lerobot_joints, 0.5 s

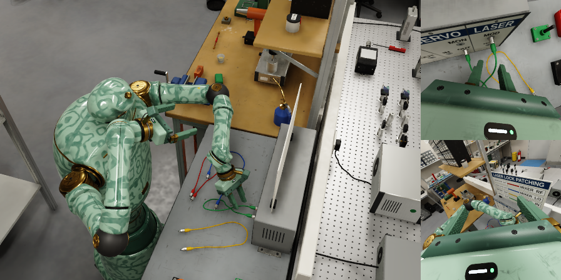R joints 115 39 -42 118 -113 86 19, 367 -47 566, 54 79 -29, 81 -58 -8, 110. L joints 103 19 -99 96 -131 74 39, 555 -8 142, 46 -24 -86, -43 -90 3, 34. Torso joints 348. Base. Camera 752 -866 1475, -22 63 -75, 95 32 -1
{"right_j1.pos": 115.5, "right_j2.pos": 38.6, "right_j3.pos": -42.3, "right_j4.pos": 118.4, "right_j5.pos": -113.2, "right_j6.pos": 85.6, "right_j7.pos": 19.5, "right_grip.pos": 100, "left_j1.pos": 102.6, "left_j2.pos": 18.6, "left_j3.pos": -98.9, "left_j4.pos": 95.8, "left_j5.pos": -131.4, "left_j6.pos": 74.3, "left_j7.pos": 38.8, "left_grip.pos": 31, "t1.pos": 347.6, "forward.pos": 0.0, "left.pos": 0.0, "turn_left.pos": 0.0}

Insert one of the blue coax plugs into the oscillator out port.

{"right_j1.pos": 115.4, "right_j2.pos": 38.6, "right_j3.pos": -42.3, "right_j4.pos": 118.5, "right_j5.pos": -113.3, "right_j6.pos": 85.6, "right_j7.pos": 19.5, "right_grip.pos": 100, "left_j1.pos": 98.3, "left_j2.pos": 32.9, "left_j3.pos": -97.8, "left_j4.pos": 104.7, "left_j5.pos": -113.4, "left_j6.pos": 60.7, "left_j7.pos": -0.1, "left_grip.pos": 31, "t1.pos": 347.8, "forward.pos": -0.1, "left.pos": 0.0, "turn_left.pos": 0.0}
